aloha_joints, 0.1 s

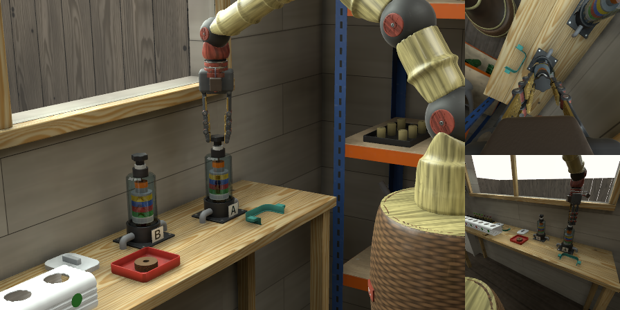R joints 45 34 20 63 0 63 -134, 543 -515 233, 1 -1 -100, 100 -2 1, 37. Torso joints 245. Base. Camera 465 1496 695, 2 -97 -25, -100 -1 -2
[0.789, 0.590, 0.344, 1.099, 0.000, 1.093, -2.342, 0.28, 0.245, 0.000, 0.000, 0.000]

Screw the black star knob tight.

[0.789, 0.590, 0.344, 1.099, 0.000, 1.094, -2.342, 0.19, 0.245, 0.000, 0.000, 0.000]
